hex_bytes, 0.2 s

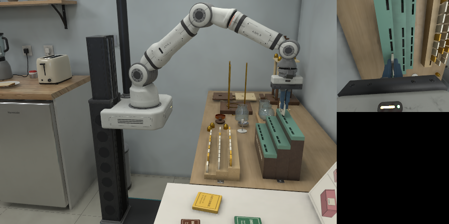R 457 361 1154, 0 100 0, -98 0 18, 5. Base. Camera 577, -1 31 95, 100 3 0

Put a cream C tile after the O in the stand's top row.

800800830800800800FFE800800800
